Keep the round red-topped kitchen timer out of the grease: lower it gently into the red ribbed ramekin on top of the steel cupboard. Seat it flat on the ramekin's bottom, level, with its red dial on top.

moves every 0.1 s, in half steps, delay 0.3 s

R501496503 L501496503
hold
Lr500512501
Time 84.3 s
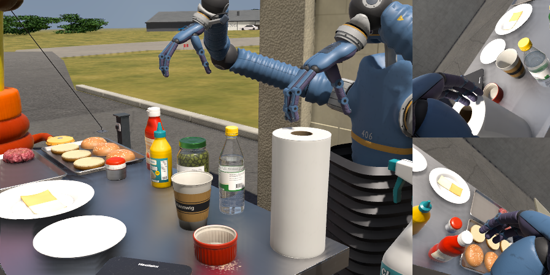C514 R486536593500600500404500471116t515473639i523611642m506611642r489611637e520532713 L561547476500600500596500529116t515527639i523389642m506389642r490388637e672563431

Lr499551491
Li501500500r500572464
Lr502561437
Lr502528445
hold
Lr501500491
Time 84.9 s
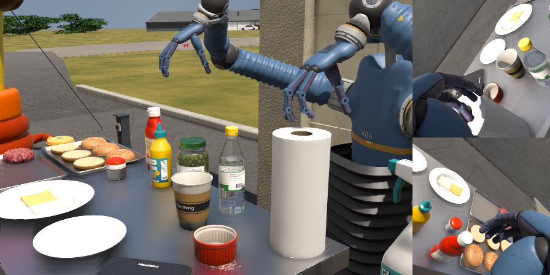C514 R486536593500600500404500471116t515473639i523611642m506611642r489611637e520532713 L561547476500600500596500529116t515527639i524389642m506389642r489454614e672563431

hold
hold
Re498504499 Le510486502
Le516478502
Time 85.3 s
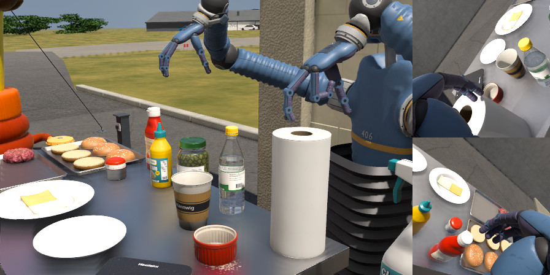C514 R486536593500600500404500471116t515473639i523611642m506611642r489611637e520532713 L561547476500600500596500529116t515527639i524389642m506389642r491469571e672563431

R503498503 Le516478502
Le514482501
Le514478503
hold
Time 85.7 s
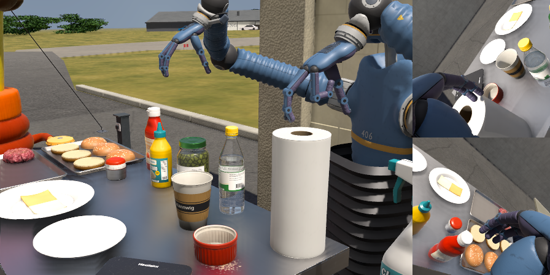C514 R486536593500600500404500471116t515473639i523611642m506611642r489611637e520533713 L561547476500600500596500529116t515527639i524389642m506389642r492469570e674559431

L503498503e512484502
Le514478503
Le514480503
Le512484502
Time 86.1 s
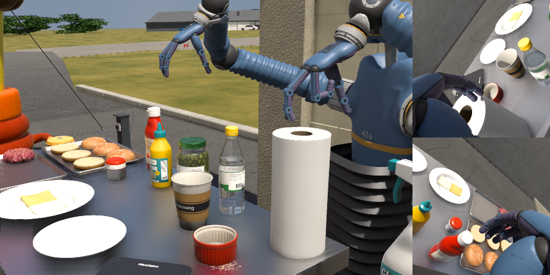C514 R486537593500600500404500471116t515473639i523611642m506611642r489611637e520533713 L561547476500600500596500529116t515527639i524389642m506389642r492469570e677555431

Le510486502
Le514480503
hold
Le509484504
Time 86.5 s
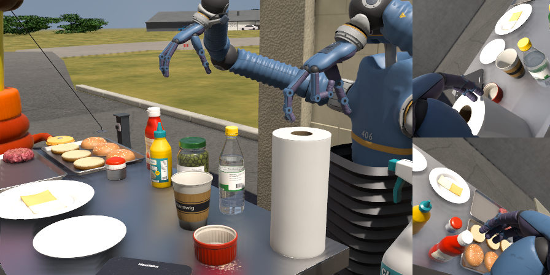C514 R486536593500600500404500471116t515473639i523611642m506611642r489611637e520533713 L561547476500600500596500529116t515527639i524389642m506389642r492469570e680552432

Le511480504
Le511480504
Le511480504
hold
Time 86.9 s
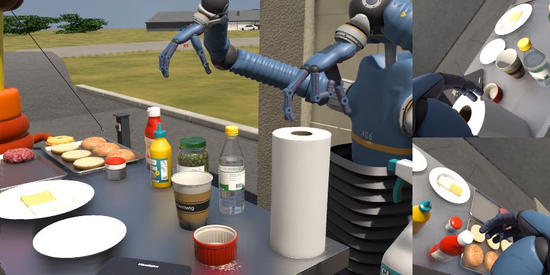C514 R486536593500600500404500471116t515473639i523611642m506611642r489611637e520533713 L561547476500600500596500529116t515527639i524389642m506389642r492469570e683548433

hold
hold
L489492513500506500500t500497501i500503500m500503500
L473486524500512500500t500494502i500506500m500506500
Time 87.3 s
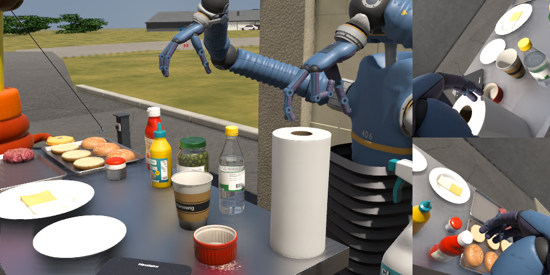C514 R486536593500600500404500471116t515473639i523611642m506611642r489611637e520533713 L561547476500600500596500529116t515527639i524389642m506389642r492469570e684545433

L454482536500516500500t500491502i500509500m500509500
L440480545502518501500t500492502i500510500m500510500e445460509
L424480556502522501500t500493501i500505500m500505500e432448514
L415480564499524502500t500494500i500505500m500505500
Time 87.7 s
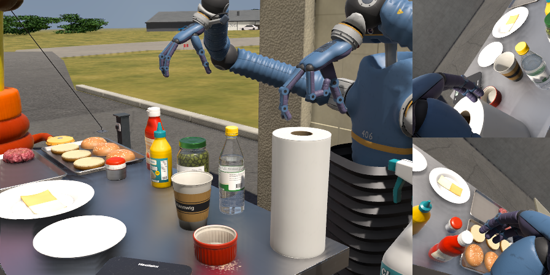C514 R486536593500600500404500471116t515473639i523611642m506611642r489611637e520533713 L557545479500600500597500524114t515523640i524394642m506394642r492469570e679542434

L409482568501524503500t500496500
L409486568502524501500
L409488568502526501500e407464528
L409492568502528501500e409468531
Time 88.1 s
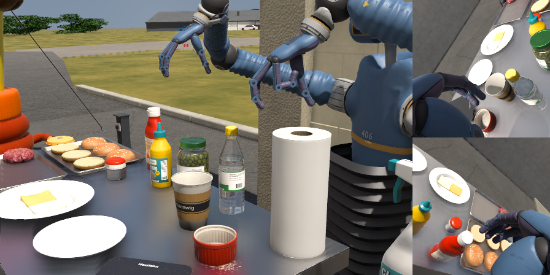C514 R486536593500600500404500471116t515473639i523611642m506611642r489611637e520533713 L540542491500600501600500507096t515513643i524402642m506402642r492469570e662531437

L408494565502528501500e405474534
L407496567502530501500e403484535
L409500568502530501500e401490539
L409504568502530501500e400500541
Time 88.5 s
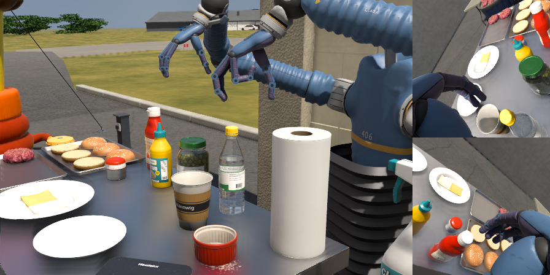C514 R486536593500600500404500471116t515473639i523611642m506611642r489611637e520533713 L520540505501600502599499487094t515513641i524404642m506403642r492469570e642524444

L408506565504532501500e401502545
L408508565504532501500
L410510566502532501500
L409514568502532501500
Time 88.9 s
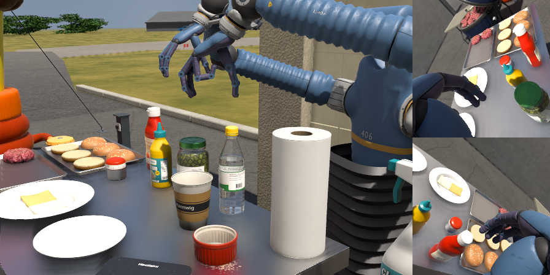C514 R486536593500600500404500471116t515473639i523611642m506611642r489611637e520533713 L500541519502600503594499465094t515513641i524404642m506403642r492469570e621523453

L410518566502530501500e399520566
L411522564502530501500e401520573
L413526565500530500500e402524580
L413532563500530500500e405530585
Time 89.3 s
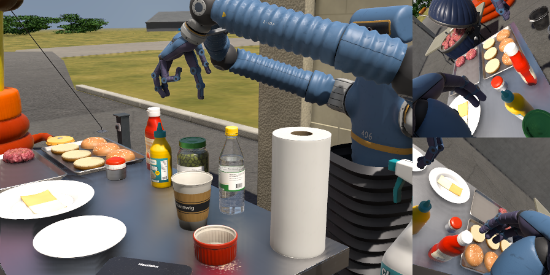C514 R486536593500600500404500471116t515473639i523611642m506611642r489611637e520533713 L480544533504600504583500444094t515513641i524404642m506403642r492469570e599526466

L416538562502530501500e407534590
L417544560502528501500
L419550559500526500500
L424554556500526500500
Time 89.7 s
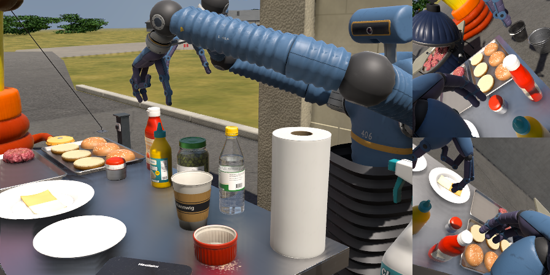C514 R486536593500600500404500471116t515473639i523611642m506611642r489611637e520533713 L461551546505600504568499427094t515513641i524404642m506403642r492469570e578532484

L430564552500524500500
L435576546500524500500e436546619
L444586540500522500500e445546618
L455588534500520500500
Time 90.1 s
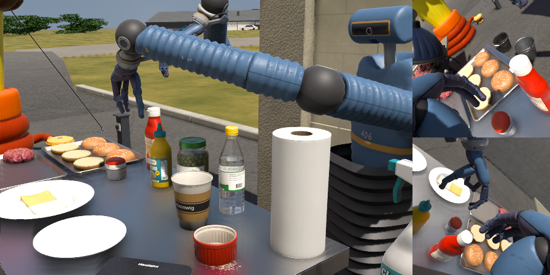C514 R486536593500600500404500471116t515473639i523611642m506611642r489611637e520533713 L443563559507600504552500415094t515513641i524404642m506403642r492469570e561542507

L472582523499518502500
L484570513499514502500
L492550503500510500500
L499532504
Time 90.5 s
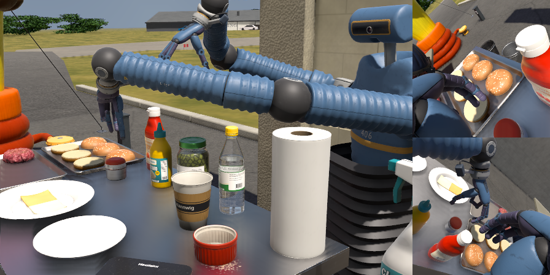C514 R486536594500600500404500471116t515473639i523611642m506611642r489611637e520532713 L432582567508600503538500407094t515513641i524404642m506403642r492469570e551551529

L502516501
hold
hold
hold
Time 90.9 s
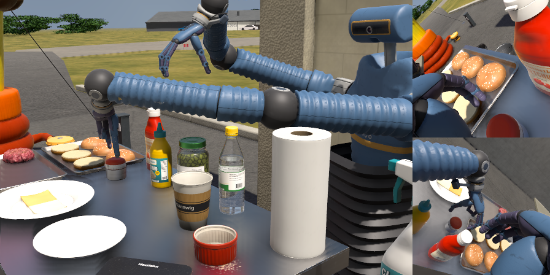C514 R486536594500600500404500471116t515473639i523611642m506611642r489611637e520532714 L430592568509600503532500405094t515513641i524404642m506403642r492469570e549556536

hold
hold
L507492498
L510492497
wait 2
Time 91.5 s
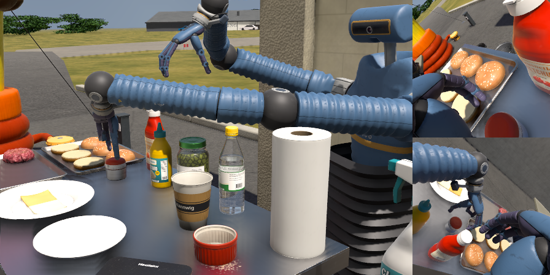C514 R486536594500600500404500471116t515473639i523611642m506611642r489611637e520532714 L429592568509600503532500405094t515513641i524404642m506403642r492469570e549556535

hold
L504510500500504500500t500499502i500503500m500503500
L505524498500506500500t500496501i500505500m500505500
L503530499t500496500i500505500m500505500
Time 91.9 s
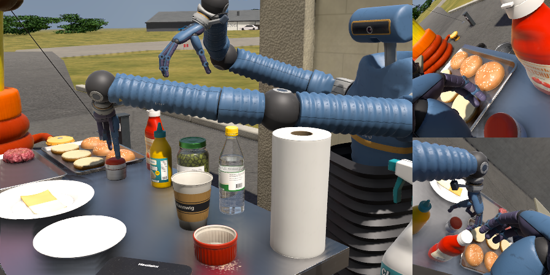C514 R486536593500600500404500471116t515473639i523611642m506611642r489611637e520532714 L430592568508600503532500405094t515513641i524404642m506403642r492469570e550556533

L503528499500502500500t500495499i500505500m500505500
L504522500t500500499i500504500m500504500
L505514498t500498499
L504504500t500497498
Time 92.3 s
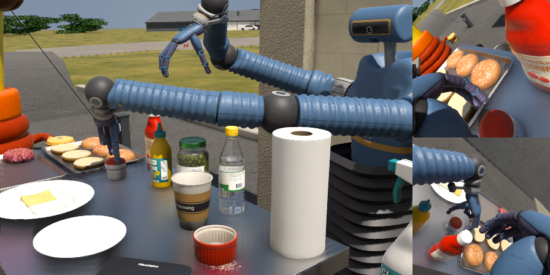C514 R486536593500600500404500471116t515473639i523611642m506611642r489611637e520532713 L430597568509600503529500404085t515509642i524409642m506408642r492469570e549559534

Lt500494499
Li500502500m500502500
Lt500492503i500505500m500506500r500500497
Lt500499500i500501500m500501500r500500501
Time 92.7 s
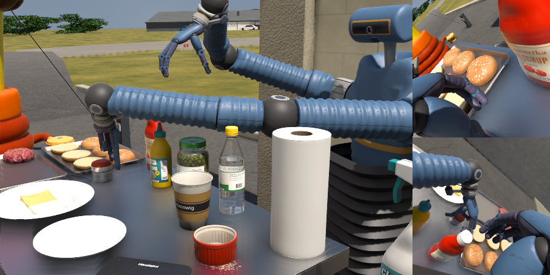C514 R486536594500600500404500471116t515473639i523611642m506611642r489611637e520532714 L430601568509600502529500404081t515508641i524412642m506412642r492469570e549561534

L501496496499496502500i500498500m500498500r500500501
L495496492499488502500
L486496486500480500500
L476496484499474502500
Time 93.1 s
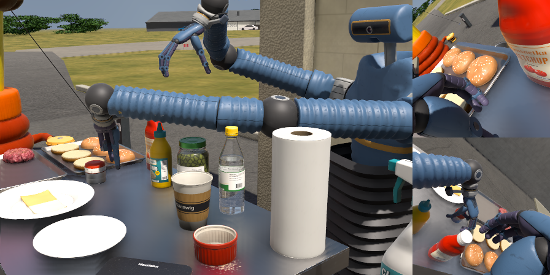C514 R486536594500600500404500471116t515473639i523611642m506611642r489611637e520532714 L430601568509600502529500404073t515503643i524415642m506415642r492469570e549561533

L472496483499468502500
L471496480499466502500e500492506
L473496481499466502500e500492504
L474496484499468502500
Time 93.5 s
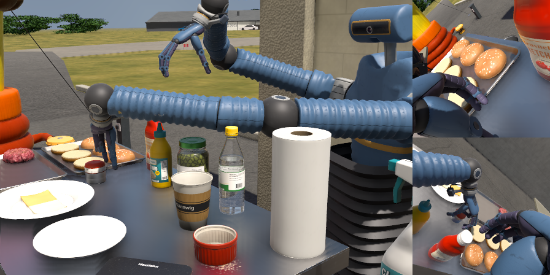C514 R486536594500600500404500471116t515473639i523611642m506611642r489611637e520532714 L425601565508600503544499410078t515505642i524412642m506412642r491469571e549560533

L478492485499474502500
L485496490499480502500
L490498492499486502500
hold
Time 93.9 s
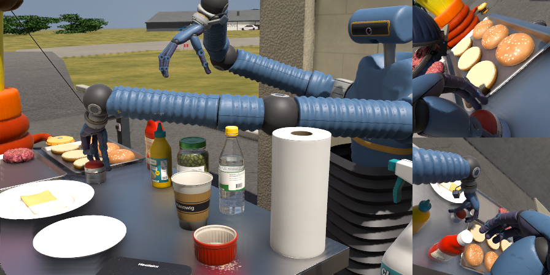C514 R486536593500600500404500471116t515473639i523611642m506611642r489611637e520532713 L419600562506600505564499423078t515505642i524412642m506412642r491469571e549559535

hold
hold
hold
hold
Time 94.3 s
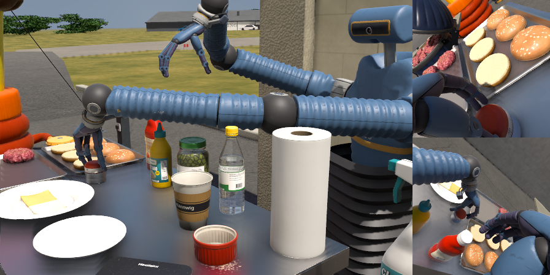C514 R486536593500600500404500471116t515473639i523611642m506611642r489611637e520533713 L416600560505600505570500429078t515505642i524412642m506412642r491469571e549559535

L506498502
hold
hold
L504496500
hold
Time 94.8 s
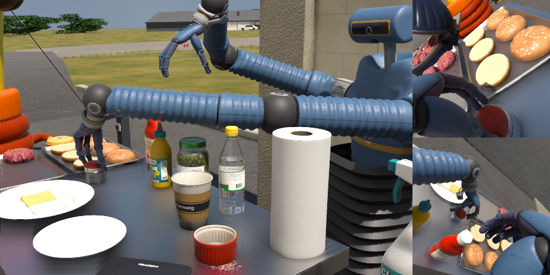C514 R486536594500600500404500471116t515473639i523611642m506611642r489611637e520533713 L416601561505600505570500429078t515505642i524412642m506412642r491469571e549559535

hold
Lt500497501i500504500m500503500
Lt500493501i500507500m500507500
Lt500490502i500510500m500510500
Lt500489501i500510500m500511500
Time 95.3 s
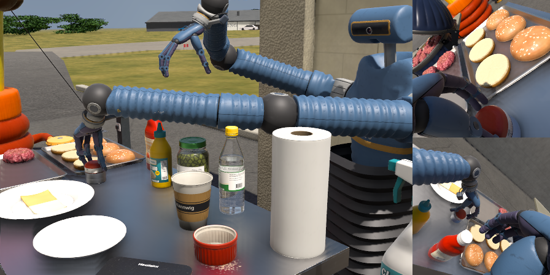C514 R486536594500600500404500471116t515473639i523611642m506611642r489611637e520533713 L416601561505600505570500429077t515505642i524413642m506413642r491469571e549559535

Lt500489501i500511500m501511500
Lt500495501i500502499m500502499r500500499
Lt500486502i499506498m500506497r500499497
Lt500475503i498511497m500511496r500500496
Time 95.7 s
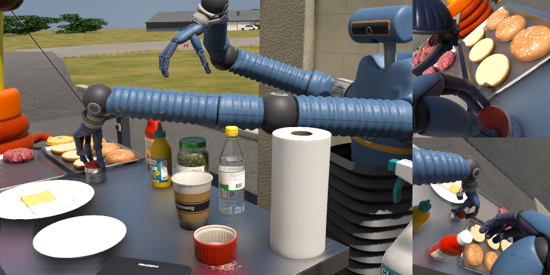C514 R486536594500600500404500471116t515473639i523611642m506611642r489611637e520533713 L416600561505600505570500429059t515496643i524422643m506421643r491469571e549559535

Lt501473503i498513498m500513497r500500496
Lt501472502i498515497m500515496r500499496
Lr500499496
Lr500499497
Lr500499497
